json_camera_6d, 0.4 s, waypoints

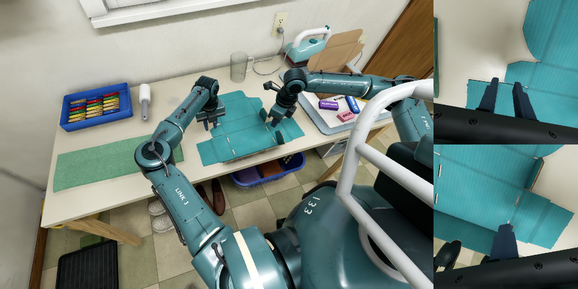R 228 -83 781, -5 53 85, 61 -66 44, 0. L -25 -75 819, 3 54 84, 95 -27 14, 26. Base. Camera 705, -2 -54 -84
{"right": {"position": [0.228, -0.083, 0.781], "rotation": [-0.792, -0.537, 0.291, 0.609, -0.657, 0.443], "gripper": 0.000}, "left": {"position": [-0.025, -0.075, 0.819], "rotation": [-0.301, -0.799, 0.521, 0.953, -0.268, 0.140], "gripper": 0.026}, "base": [0.000, 0.000, 0.000]}

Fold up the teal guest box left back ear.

{"right": {"position": [0.202, -0.069, 0.804], "rotation": [-0.999, -0.033, 0.003, 0.031, -0.894, 0.446], "gripper": 0.000}, "left": {"position": [-0.043, -0.070, 0.830], "rotation": [-0.301, -0.800, 0.518, 0.953, -0.268, 0.141], "gripper": 0.000}, "base": [0.000, 0.000, 0.000]}
